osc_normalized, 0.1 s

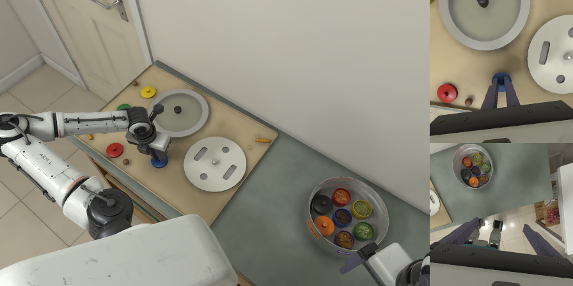R 416 -144 1155, 0 0 -100, 0 -100 0, 128. L 216 516 828, 9 8 -99, 69 -72 0, 18. Base. Camera 155 -80 1808, 22 48 -85, 89 -46 -3

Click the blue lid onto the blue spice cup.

[0.000, 0.000, 0.000, 0.000, 0.000, 0.000, -1.00, 0.000, 0.000, 0.000, 0.000, 0.000, 0.000, 0.99, 0.000, 0.000, 0.000]
